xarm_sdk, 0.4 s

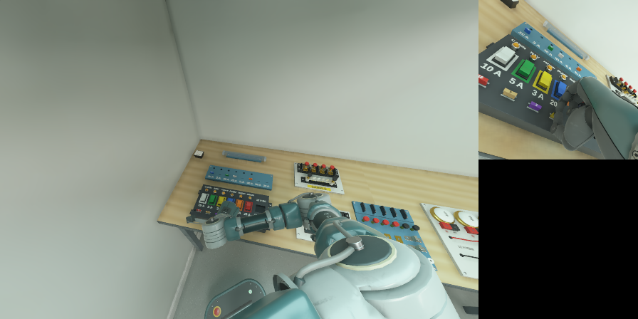R 405 -101 44, 10 -7 -99, 75 -65 12, 0, tips 17 39 105, 20 52 106, 6 43 69, -10 40 61, -22 41 55. Base. Camera 123 -35 750, 60 -27 -75, -41 -91 0
arm.set_servo_cartesian([405.1, -100.6, 43.6, 172.9, -0.6, 48.8])
arm.set_gripper_position(0)
arm.move_thumb(17.3, 39.5, 105.0)
arm.move_index(19.7, 52.5, 106.4)
arm.move_middle(6.3, 43.0, 68.7)
arm.move_ring(-9.7, 39.9, 60.9)
arm.move_little(-21.6, 40.5, 55.0)
base.move(0.0, 0.0, 0.0)

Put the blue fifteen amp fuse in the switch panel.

arm.set_servo_cartesian([464.1, -103.8, 57.1, 172.8, -0.6, 48.8])
arm.set_gripper_position(64)
arm.move_thumb(17.1, 30.4, 106.6)
arm.move_index(17.7, 62.5, 107.4)
arm.move_middle(6.3, 44.0, 74.6)
arm.move_ring(-9.7, 39.9, 66.3)
arm.move_little(-20.5, 38.6, 58.0)
base.move(0.0, 0.1, 0.0)
